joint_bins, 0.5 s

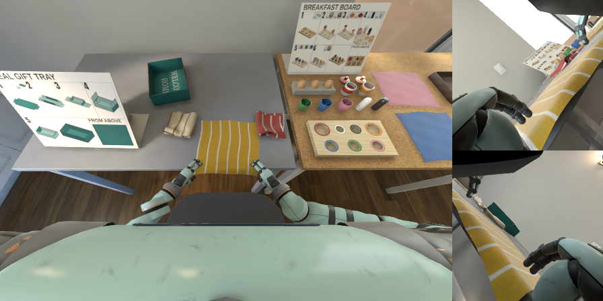R joints 4 54 -70 120 -63 -48 119, 282 -124 805, 53 31 -79, 68 39 62, 56, tips 13 5 104, 18 74 105, 3 74 105. L joints -26 29 -31 119 -15 -4 26, 286 121 804, 53 -31 -79, -68 40 -61, 55, tips 12 -6 105, 18 -73 106, 3 -73 106. Torso joints 295. Base. Head 0 60. Camera 92 0 1403, 43 0 -90, 0 -100 0

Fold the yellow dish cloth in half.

127 124 128 122 122 128 133 177 128 128 128 128 128 128 128 128 128 128 126 128 122 126 133 126 175 128 128 128 128 128 128 128 128 128 128 128 128 128 128 128
